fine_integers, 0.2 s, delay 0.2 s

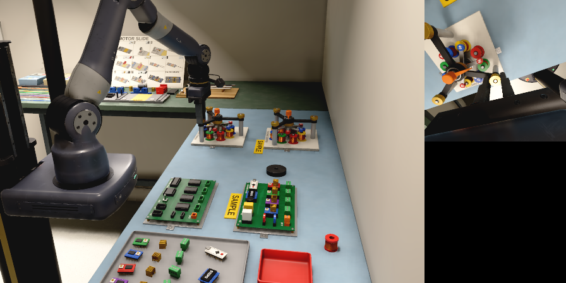R 335 371 96, 1 1 -100, -15 -99 -1, 24. Base. Camera 570 -952 540, -14 92 -37, 99 14 -3
33517,37059,9576,-31259,2328,-153,2418,0,0,0

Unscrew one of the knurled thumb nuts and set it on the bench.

33257,36953,9578,-28825,-12463,-102,0,-10,6,0
